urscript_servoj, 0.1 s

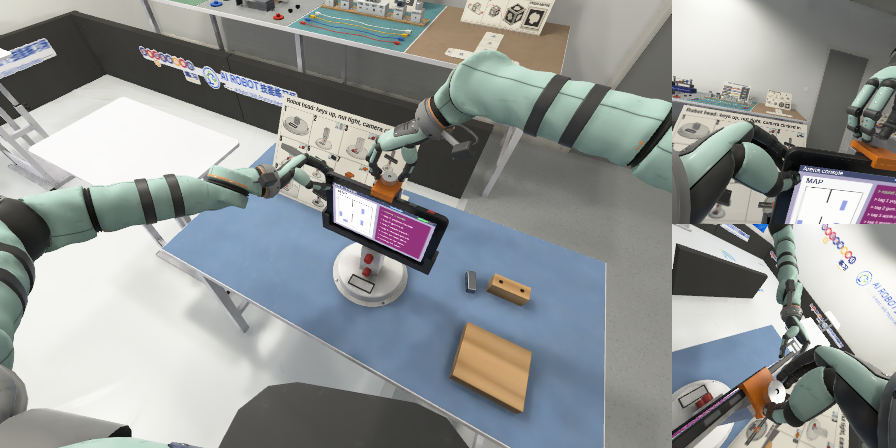R joints 84 41 -74 80 126 -64 -17, 516 -18 342, 1 -1 -100, 12 99 -1, 30, tips 12 18 104, 17 61 105, 3 60 105. L joints 51 57 -68 95 16 1 118, 539 100 286, 5 -87 -48, -98 4 -17, 10, tips 12 -28 104, 17 -51 105, 3 -49 105. Torso joints 347. Base. Camera 88 13 731, 61 10 -79, 16 -99 -1
servoj([1.4593, 0.7133, -1.2977, 1.3975, 2.2054, -1.1163, -0.2973]) # right
rq_move(160) # right
set_thumb([0.012, 0.018, 0.104]) # right
set_index([0.017, 0.061, 0.105]) # right
set_middle([0.003, 0.060, 0.105]) # right
servoj([0.8956, 0.9991, -1.1893, 1.6546, 0.2845, 0.0094, 2.0526]) # left
rq_move(224) # left
set_thumb([0.012, -0.028, 0.104]) # left
set_index([0.017, -0.051, 0.105]) # left
set_middle([0.003, -0.049, 0.105]) # left
set_torso([0.347])
set_base([0.000, 0.000, 0.0000])

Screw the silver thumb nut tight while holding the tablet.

servoj([1.4391, 0.5548, -1.1884, 1.0956, 2.5168, -1.5432, -0.7259]) # right
rq_move(161) # right
servoj([0.8921, 0.9952, -1.1869, 1.6524, 0.2820, 0.0138, 2.0499]) # left
rq_move(255) # left
set_thumb([0.012, -0.044, 0.097]) # left
set_index([0.017, -0.037, 0.099]) # left
set_middle([0.003, -0.048, 0.105]) # left
set_base([0.000, 0.000, -0.0002])
